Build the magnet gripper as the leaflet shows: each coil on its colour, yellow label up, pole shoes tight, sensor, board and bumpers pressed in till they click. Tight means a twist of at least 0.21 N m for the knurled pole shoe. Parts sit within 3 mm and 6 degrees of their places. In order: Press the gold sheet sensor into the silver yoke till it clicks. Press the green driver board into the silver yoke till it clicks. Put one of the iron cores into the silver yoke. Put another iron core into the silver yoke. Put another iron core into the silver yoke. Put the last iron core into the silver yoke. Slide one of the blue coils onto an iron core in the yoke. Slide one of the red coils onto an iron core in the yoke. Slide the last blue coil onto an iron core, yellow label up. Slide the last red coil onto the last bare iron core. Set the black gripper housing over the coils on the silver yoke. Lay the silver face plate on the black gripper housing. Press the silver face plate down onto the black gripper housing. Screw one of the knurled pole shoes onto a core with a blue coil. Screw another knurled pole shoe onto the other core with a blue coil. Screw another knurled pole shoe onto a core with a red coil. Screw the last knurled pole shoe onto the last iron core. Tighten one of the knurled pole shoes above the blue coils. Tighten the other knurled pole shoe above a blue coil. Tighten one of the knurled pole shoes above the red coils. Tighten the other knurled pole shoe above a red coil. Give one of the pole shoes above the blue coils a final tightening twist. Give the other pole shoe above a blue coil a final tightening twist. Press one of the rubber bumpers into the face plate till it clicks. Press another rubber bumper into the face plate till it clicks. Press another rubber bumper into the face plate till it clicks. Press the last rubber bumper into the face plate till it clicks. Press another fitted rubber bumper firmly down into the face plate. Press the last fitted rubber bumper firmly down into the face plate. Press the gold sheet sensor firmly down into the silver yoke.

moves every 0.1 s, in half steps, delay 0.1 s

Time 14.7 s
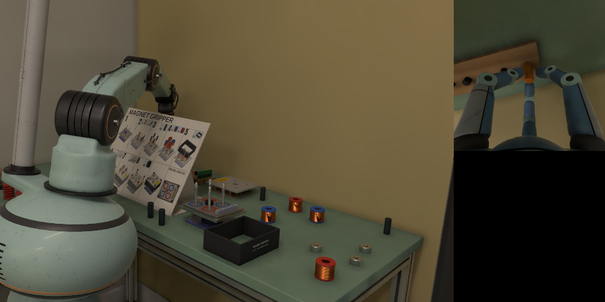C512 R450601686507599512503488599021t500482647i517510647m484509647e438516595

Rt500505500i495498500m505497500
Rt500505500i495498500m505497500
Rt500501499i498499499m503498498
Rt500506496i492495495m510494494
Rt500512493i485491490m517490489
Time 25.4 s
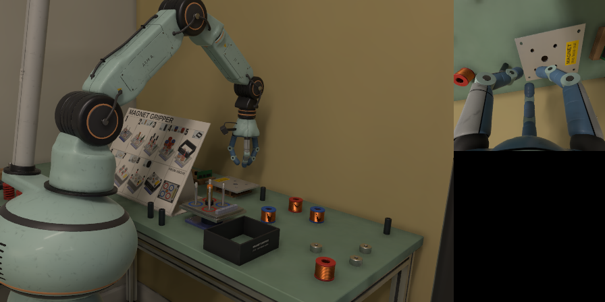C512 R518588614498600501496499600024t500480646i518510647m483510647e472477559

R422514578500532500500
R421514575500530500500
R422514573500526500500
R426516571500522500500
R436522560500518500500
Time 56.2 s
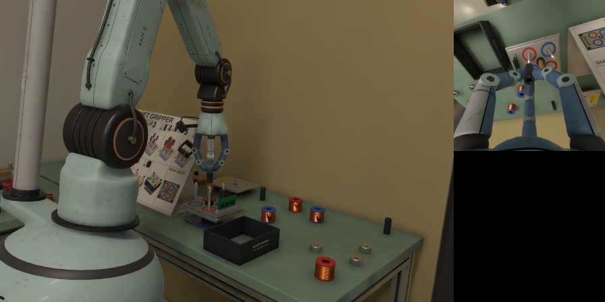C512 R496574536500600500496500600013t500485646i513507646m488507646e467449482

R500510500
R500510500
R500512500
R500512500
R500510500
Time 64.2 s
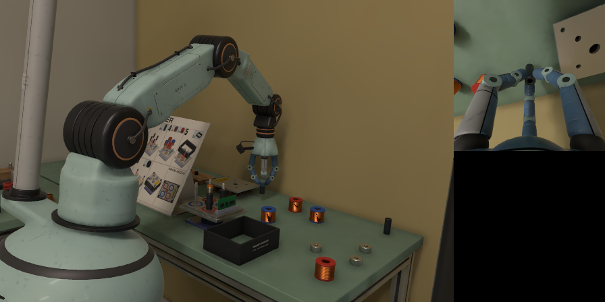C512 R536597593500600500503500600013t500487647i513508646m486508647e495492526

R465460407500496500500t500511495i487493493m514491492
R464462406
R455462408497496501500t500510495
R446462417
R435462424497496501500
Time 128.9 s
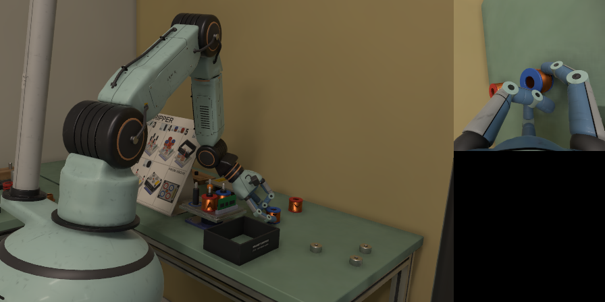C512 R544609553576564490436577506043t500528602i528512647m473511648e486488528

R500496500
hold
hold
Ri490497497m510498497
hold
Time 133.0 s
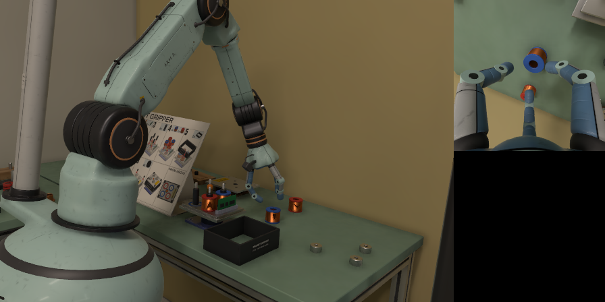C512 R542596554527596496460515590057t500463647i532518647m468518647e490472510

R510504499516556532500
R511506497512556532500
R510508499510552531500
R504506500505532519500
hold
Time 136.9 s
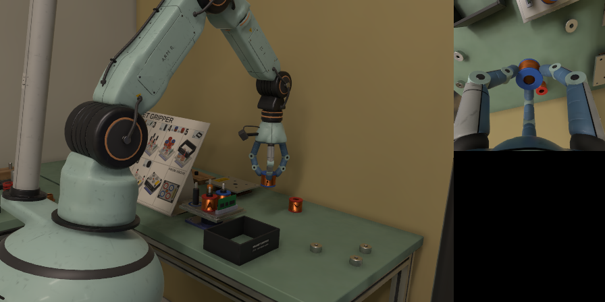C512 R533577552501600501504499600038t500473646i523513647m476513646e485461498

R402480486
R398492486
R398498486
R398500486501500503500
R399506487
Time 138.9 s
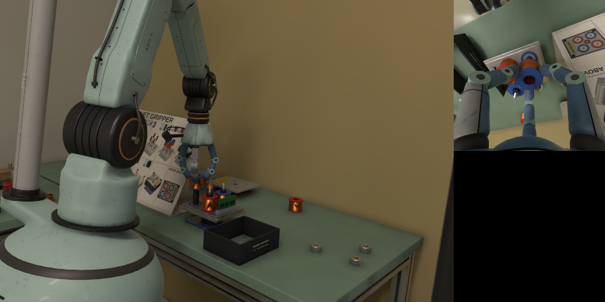C512 R487583545499600499504501600038t500473646i523513647m476514646e469454493

R500510500
R500508500
hold
hold
hold
R501512498
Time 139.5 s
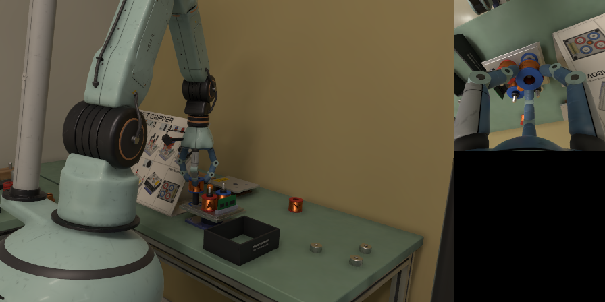C512 R487585545499600499504501600038t500473646i523513647m476514646e469454494

R501526498
R500534500
R500534500
R500528500
R500518500501500498500
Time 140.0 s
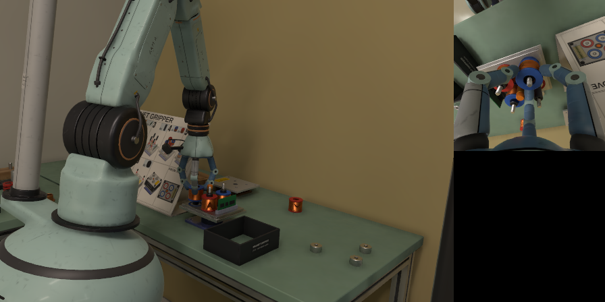C512 R487592545499600498504502600038t500473646i523513647m476514646e472458500

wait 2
R500500500
hold
R500500500t500511496i485492494m515492494
Rt500504498i495497498m505497498
Rt500499500i501501500m499501500
Rt500497500i503502500m497502500
Rt500495500i504502500m496502500
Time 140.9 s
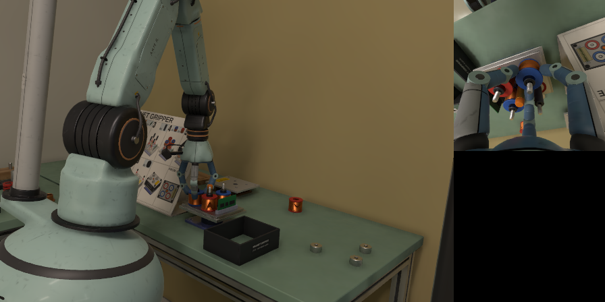C512 R487594545500600499504501600040t500472646i524513647m475514647e472458501

Rt500490500i508505500m492504500
Rt500493500m494504500
Ri504503500
R500498500m499501500
hold
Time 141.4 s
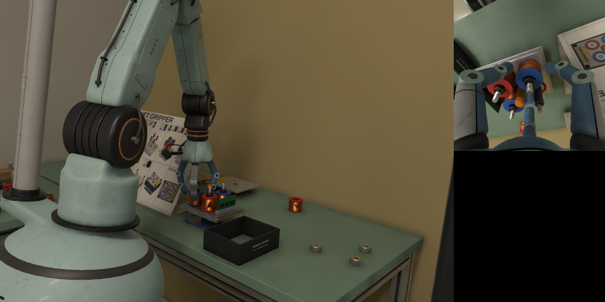C512 R487594545500600499504501600058t500463646i532518647m468519647e472458501

R500494500
R500472500
R503450502
R519438506500502500500
R541440516
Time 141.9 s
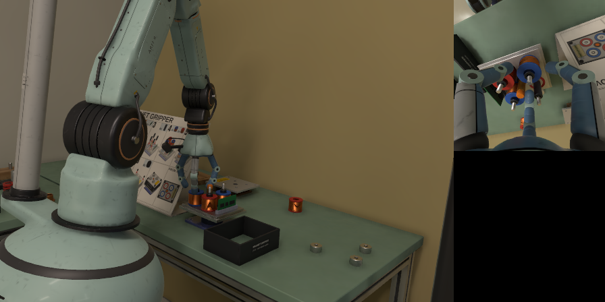C512 R487586545500600499504501600058t500463646i532518647m468519647e470454494

R568460529499506502500
R590482540500508500500
R599494544500510500500
R599498544501512498500
R598500542501514498500
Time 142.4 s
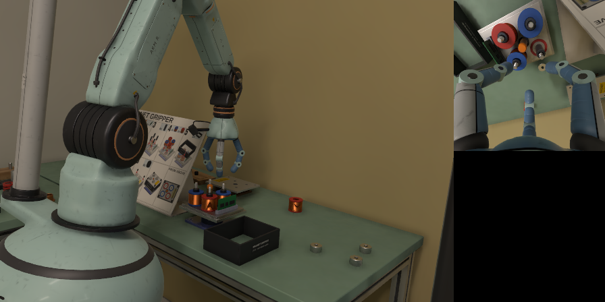C512 R509579555499600499511501599058t500463646i532518647m468519647e478459500

R598502542501514498500
R598502542501514498500
R597500543501514498500
R599500544501514498500
R598506542501514498500
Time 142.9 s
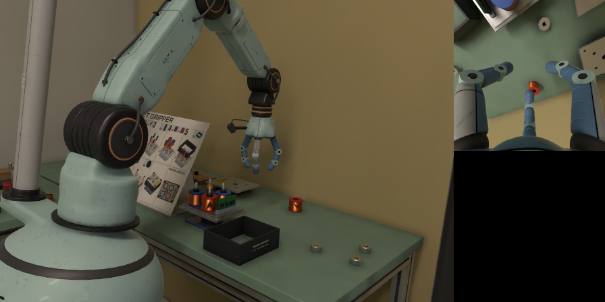C512 R533579566499600499523501597058t500463646i532518647m468519647e489470508

R595518540501514498500
R588532540501512498500
R573554534501510498500
R555572524501510498500
R532572513
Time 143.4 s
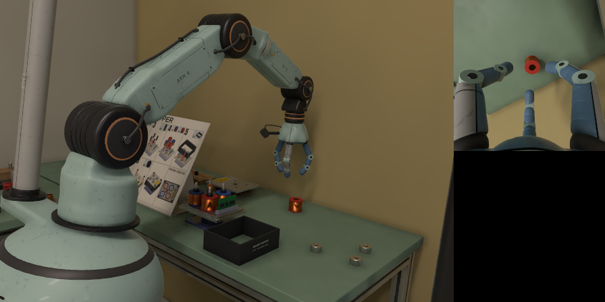C512 R558586576499600499534501594058t500463646i532518647m468519647e504491517

R512562507504504498500
R502536504
hold
hold
hold
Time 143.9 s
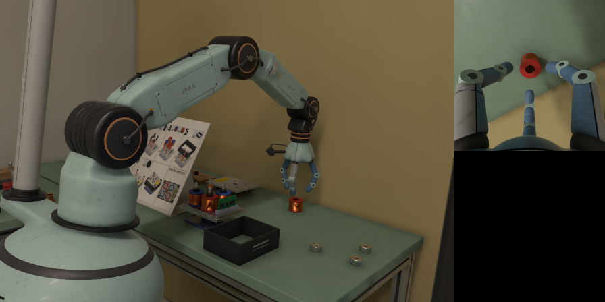C512 R562598578500600500538500592058t500463646i532518647m468519647e508500520

R501510503
R501522503498498499500
R501532503
R502536501
R500532500
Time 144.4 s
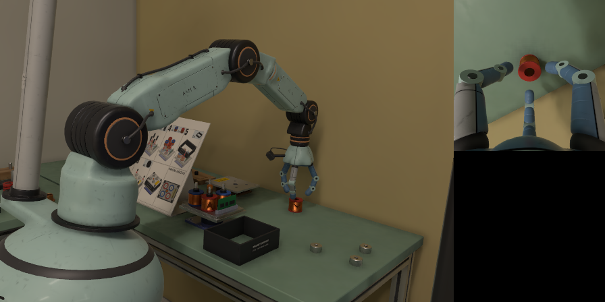C512 R562602579500600500537500593058t500463646i532518647m468519647e509503521

R500522500
R500512500
hold
hold
hold
Rt500504500i495497500m504497500
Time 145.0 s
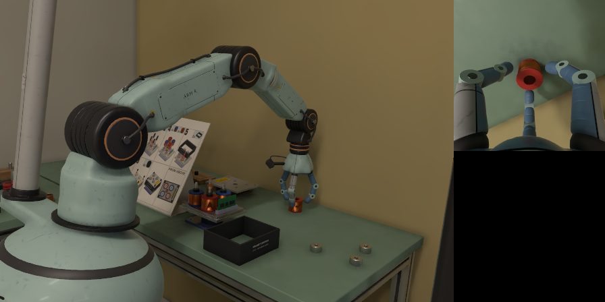C512 R563607579500600500537500593058t500463646i532518647m468519647e509506522

hold
Rt500504500i495497500m504497500
Rt500504501i495497500m505498500
Rt500504501i495497500m505498500
Rt500504500i495497500m505498500
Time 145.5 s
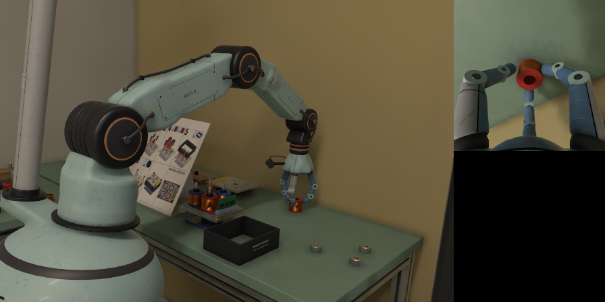C512 R563607579500600500537500593044t500469647i525514647m474515647e509506522

Rt500506500i495497500m501500500
Rt500506500i499500500
Rt500503500i500500499
Rt500505498i491495496m510494497
Rt500510495i483490492m517490493
Rt500513494i480488491m519488491
R498490499t500510496i484491494m515491494
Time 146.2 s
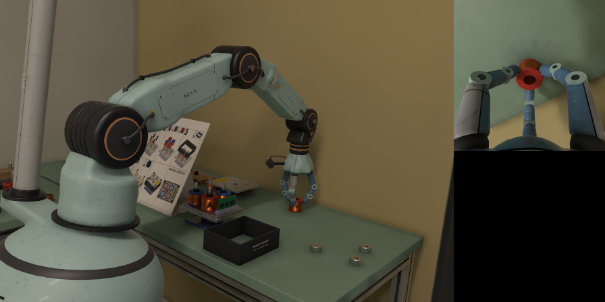C512 R563608579500600500537500593038t500474646i523513646m475514647e509506522

R497470498m515492494
R482456495t500511496m516492494
R460454486t500513495i482490492m518491493
R438454479t500514494i480489490m520490491
R423454473t500515494i479489490m521489491
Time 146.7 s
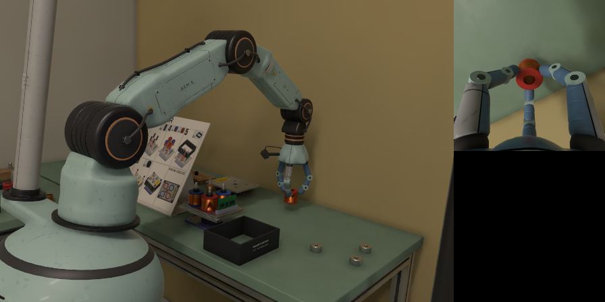C512 R554597576501600500537500593038t500474646i523513647m475514647e504492519

R416458471
R412460469
R410460468
R410462468
R412462469
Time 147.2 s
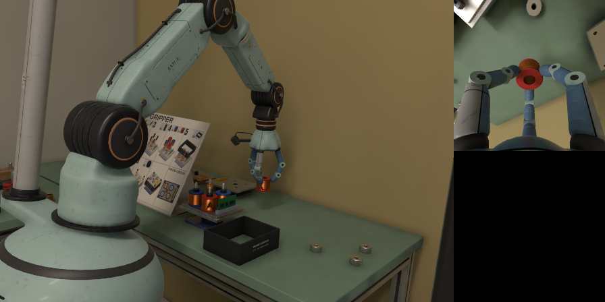C512 R530587567501600500537499593038t500474646i523513647m475514647e489472510

R412462469
R409462469
R409464469
R411468470
R416474471
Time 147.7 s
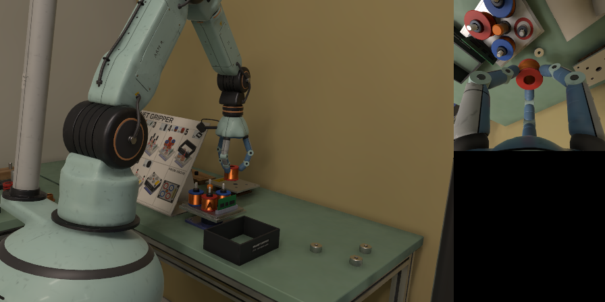C512 R508578559501600500537499593038t500474646i523513647m475514647e478460501

R430492477
R458520485
R481528494
R494514499
hold
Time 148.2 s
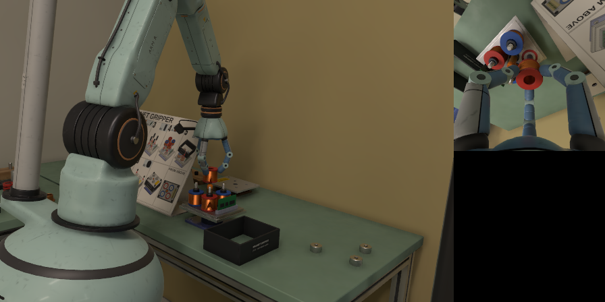C512 R495580555501600500537500593038t500474646i523513647m475514647e472456497

hold
hold
R502502501501500503500
R503504502
R503506502501500503500
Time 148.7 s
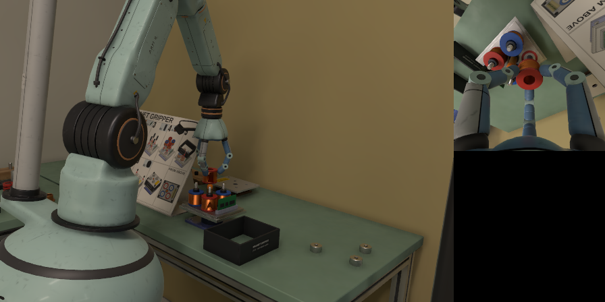C512 R496580555499600500537500593038t500474646i523513647m475514647e472457498

R502506501
R500508500
R500508500
R500508500m521490490
R500506500
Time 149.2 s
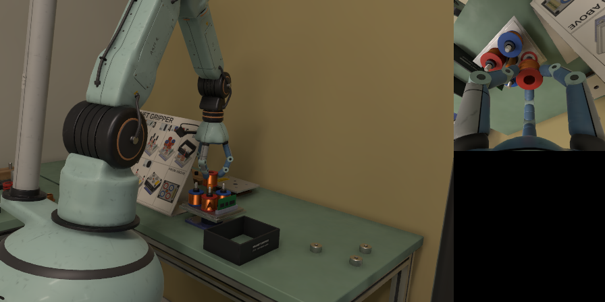C512 R496583555499600500537500593038t500474646i523513647m476514647e473458499

R500506500
R500508500
R500506500
hold
hold
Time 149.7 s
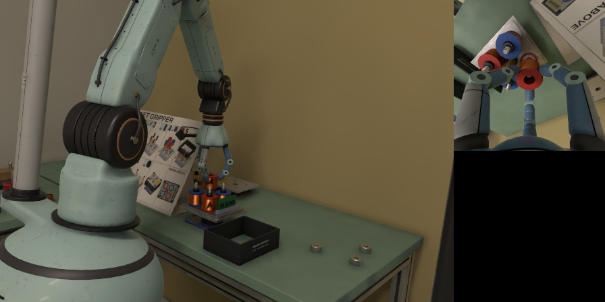C512 R496584555499600500537501593038t500474646i523513647m476515646e474458500

R499510497
R499520497
R498524499
R498524499
R500520500
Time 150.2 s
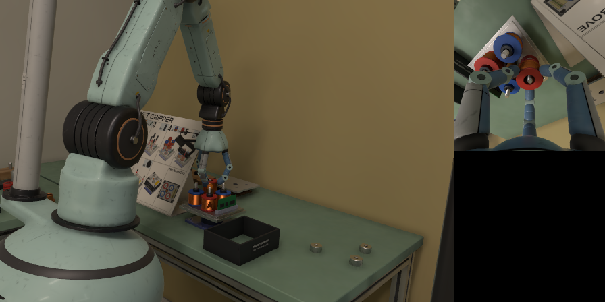C512 R496590555499600500537500593038t500474646i523513647m476515646e475460503

R500512500
R500506500
hold
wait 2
Rt500507497i489495495m511495496
Rt500499500i499500500m501500500
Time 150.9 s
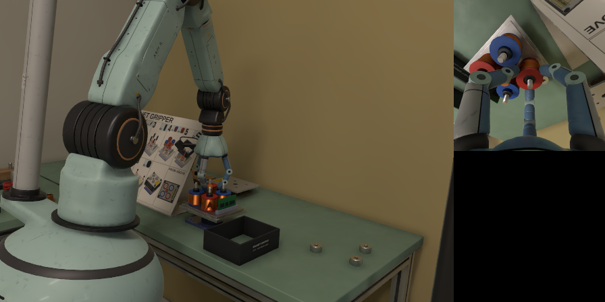C512 R496592555499600500537500593038t500474646i523513647m476515646e476461504

Rt500498500i502501500m498501500
Rt500496500i503502500m497502500
Rt500489500i510506499m491505499
Rt500476500i519511499m481510500
Rt500460499i527516500m473515500
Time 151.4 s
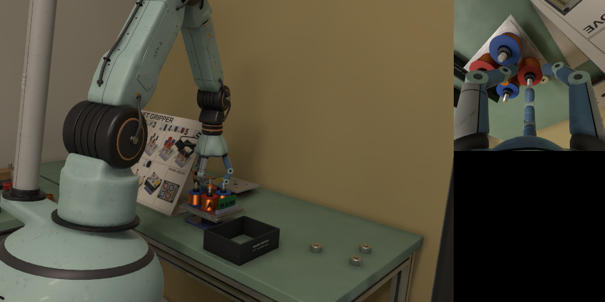C512 R496591555499600500537500593056t500468645i532519647m467520647e476461504

R498502496500500500500t500444496i532518500m468518500
Rt500433489i528516500m471517499
Rt500453488i521512499m480511499
Rt500492499i512507498
Rt500513508i507504498
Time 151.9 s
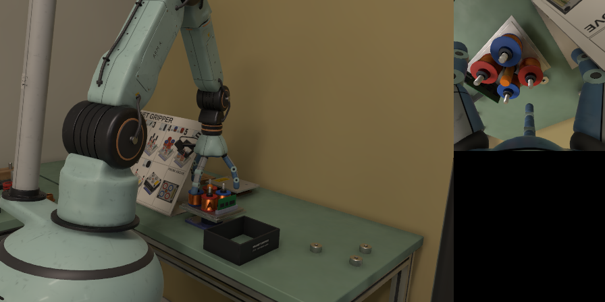C512 R495591554499600500537500593142t500399636i569540647m430540647e475461504

Rt500517509i501501499
Rt500511505i499500500
R500498500i499499501
Rt500502501
R500490500
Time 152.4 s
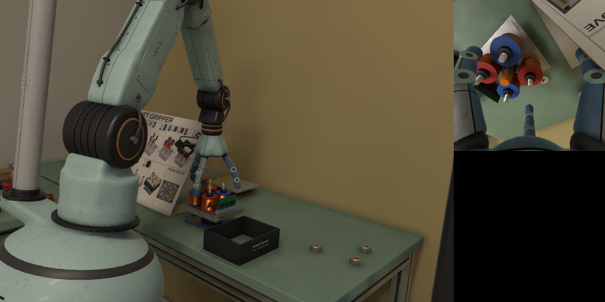C512 R496591555499600500537500593142t500418646i572541646m429541647e475461504

R500474500
R500464500
R500462500
R503466495
R508470486500498500500
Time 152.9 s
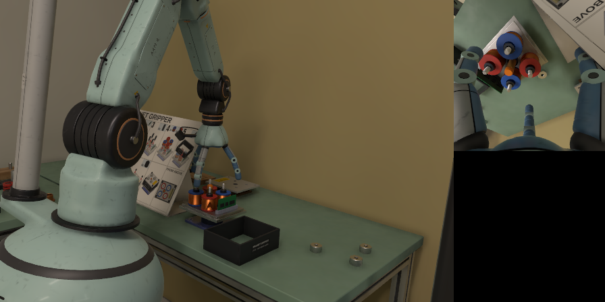C512 R496583554499600501537500593142t500418646i571541647m429541647e473457498

R513478477500494500500i500501499
R518486471500492500500
R521492471500492500500
R522496469500492500500
R520498468498490499500
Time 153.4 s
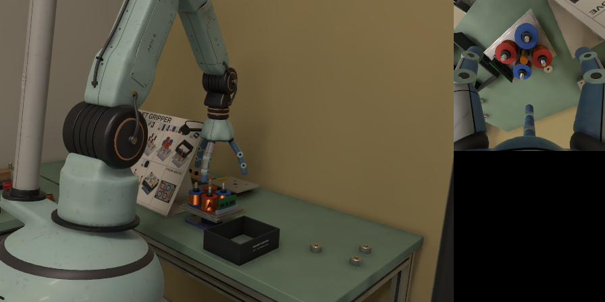C512 R500579548499600501532500595142t500418646i571541646m429541647e473455493

R520498468498488499500
R520498468500486500500
R520498468501486498500
R520500468499486497500
R519500470498486499500
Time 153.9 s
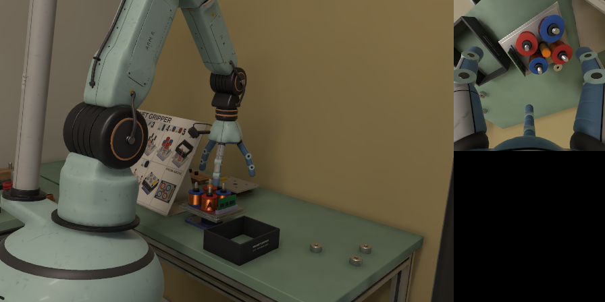C512 R506578538499600501518499598142t500418646i571541646m429541647e473453488

R522500469498486499500
R520500468500486500500
R520500468500486500500
R520500468499484497500
R520502468499484497500
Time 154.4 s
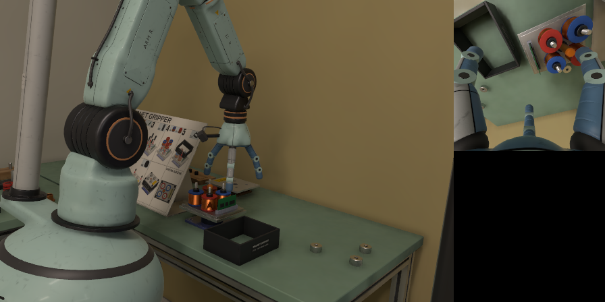C512 R511578530499600501506499600142t500418646i571541646m429541647e474452485

R520504468498484499500
R520504468500486500500
R520506468500486500500
R519510470498486499500
R519514470498486499500
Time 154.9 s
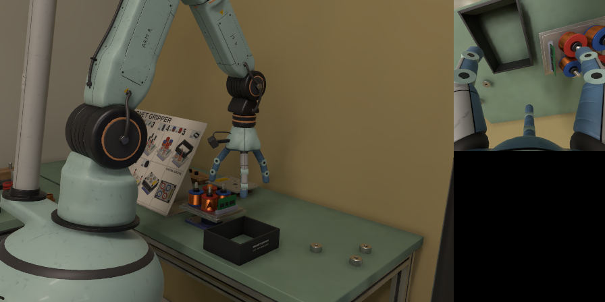C512 R517580521499600501491499600142t500418646i571541646m429541647e475451483

R518516471498486499500
R517520473498486499500
R516524477501488498500
R515528478501490498500
R512530484498490499500
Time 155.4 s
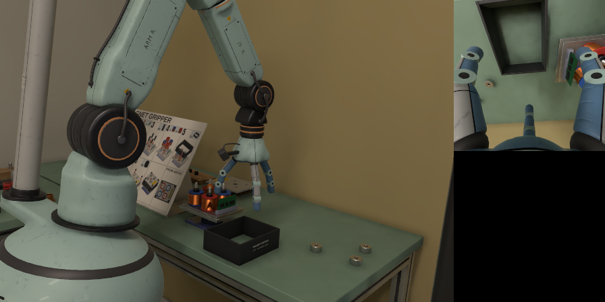C512 R522586514500600501478499598142t500418646i571541646m429541647e480453483

R510534487498490499500
R506536490500492500500
R503538495500494500500
R502530497
hold
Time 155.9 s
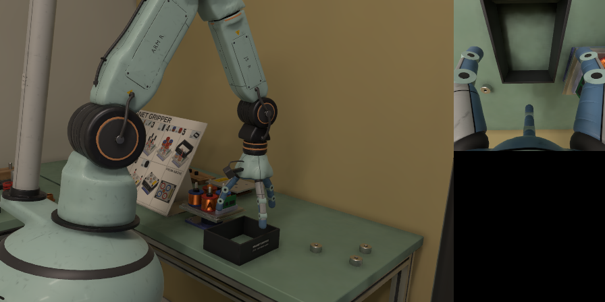C512 R523595511499600500471499596142t500418646i571541646m429541647e487458487

hold
hold
R502506501501498498500
R504512500
R504520500498498499500
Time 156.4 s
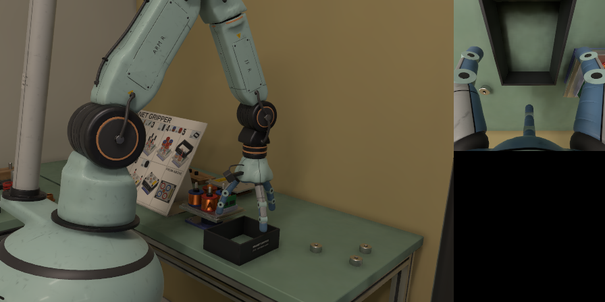C512 R524597511500600501471499596142t500418646i571541646m429541647e488458488

R502524501
R500524500
R498524499
R500520500
R500516500
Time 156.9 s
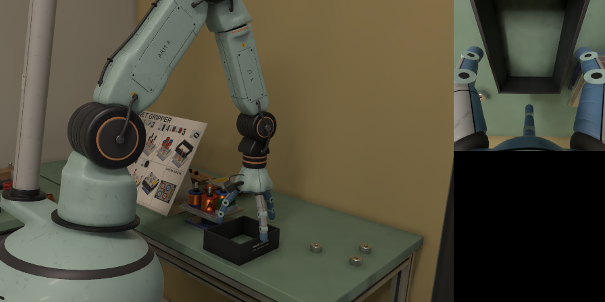C512 R524603511500600500470500595142t500418646i571541646m429541647e492462491

R502512501
R500510500
hold
hold
hold
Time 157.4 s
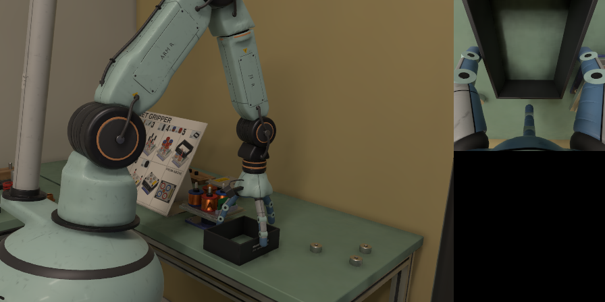C512 R524605511501600500470500595142t500420647i568540646m431540647e494463492

Rt500505500i495497500m505498500
hold
Rt500505500i495497500m504498500
Rt500504500i500499500m503498500
Rt500499500m504498500
Rm504498500
Rm503498500
Rm503498499
Rm503498499
Rm503498499
Rm505497500
Rm505497500
Rm505497500
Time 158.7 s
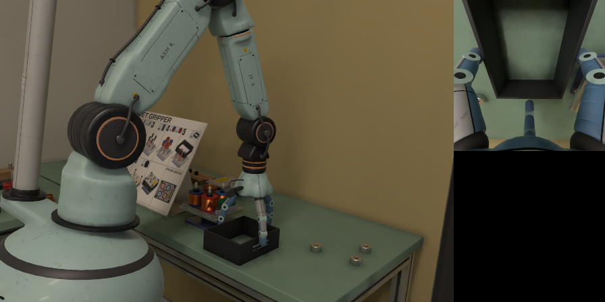C512 R524605511501600500470500595132t500421646i567539646m444533646e494463492

Rm505497500
Rm505497500
Rm505497500
Rm505497500
Rm505497500
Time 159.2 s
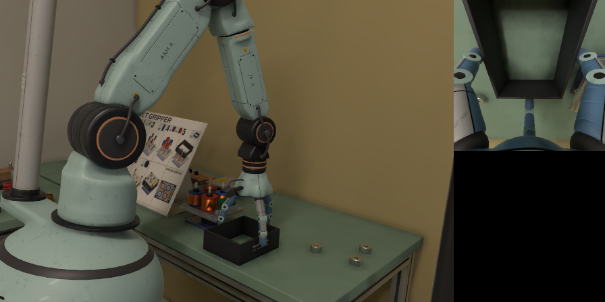C512 R524605511501600500470500595126t500421646i567539646m451528646e494463492

Rm505497500
Rm505497500
Rm505497500
Rm505497500
Rm504497500
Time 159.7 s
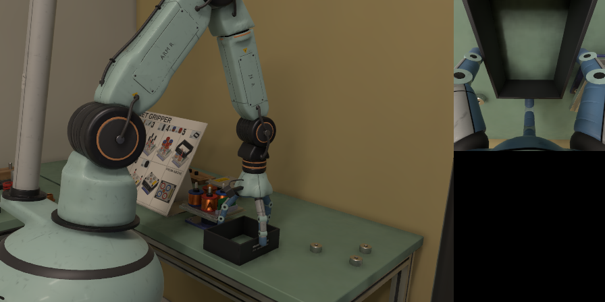C512 R524605511501600500470500595121t500421646i567539646m458524646e494463492

Rm504497500
Rt500502501i498499501m500500501
Rt500513502i490494503m507496500
Rt500520502i481489504m515491497
Rt500523502i475485504m522488494
R500490500i475483504m521487494
R500472500500502500500
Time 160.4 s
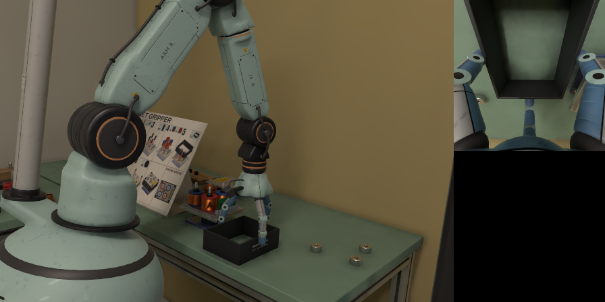C512 R524605511500600500470500595114t500427646i565540646m461523646e493463492

R500448500500512500500i478482504m518489495
R500428500500526500500m517490496
R497418501500542500500
R495416504499554502500
R492420507501560503500
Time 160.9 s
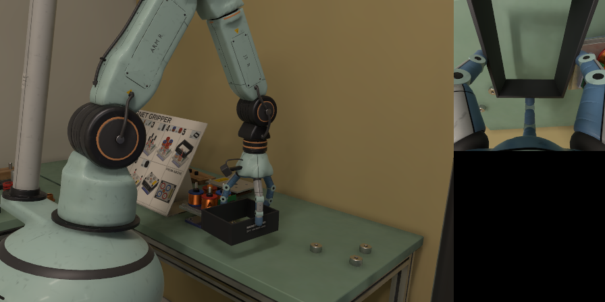C512 R524591511501600501489500599112t500427646i565541647m464522646e483455485

R486426508501564503500i479481504m517491496
R474438513499564502500
R460456521499562502500
R452472532501564503500
R448488539501564503500
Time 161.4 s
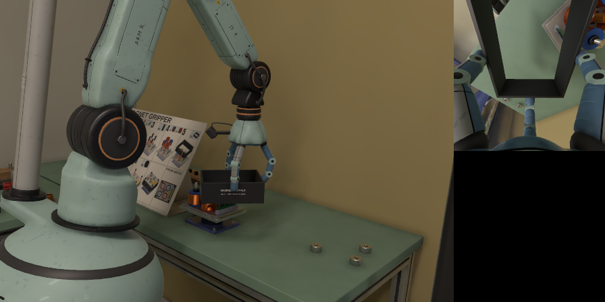C512 R517572516501600500552500586112t500427646i565540646m464522646e468448476

R451496550501564503500
R458500561502564501500
R467506571502558501500
R474514579502552504500i479480504m517492496
R484528565502538504500
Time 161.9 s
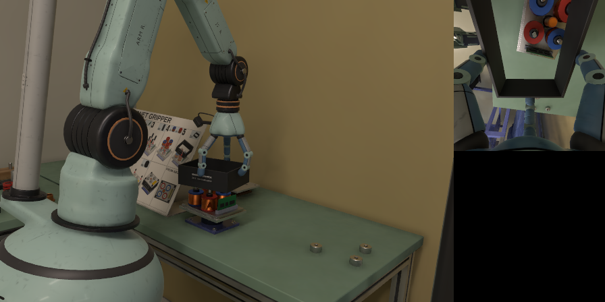C512 R505572531501600499591499542112t500427646i565540646m464522646e469450482

R494544536502520501500
R499540511
R499520502
hold
hold
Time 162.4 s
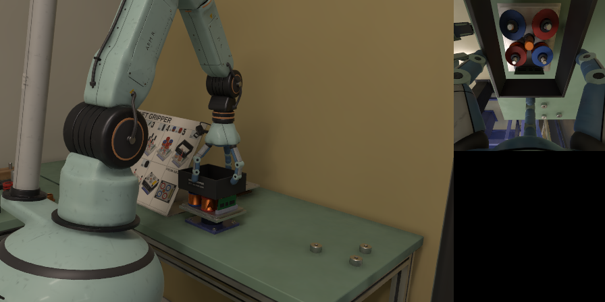C512 R504580538501600499595499530112t500427646i566539646m465523646e473453489

hold
R502504492502500504500
R503512486
R501522489503500502500t501518502i478481504m515492496
R499530497t501519502
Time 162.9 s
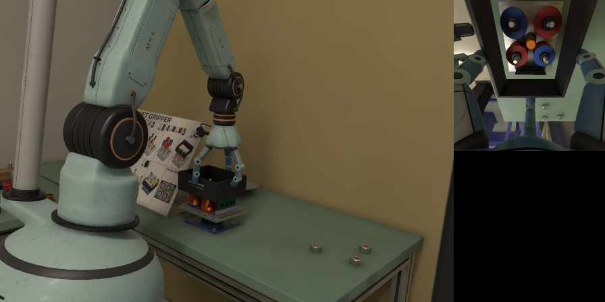C512 R504582537499600500595501530112t500427646i566539646m465523646e474453489

R500532500t501519502
R500526500t501519502
R500514500t502518502
Rt502518503m514492497
R500498500t502518503i478482504
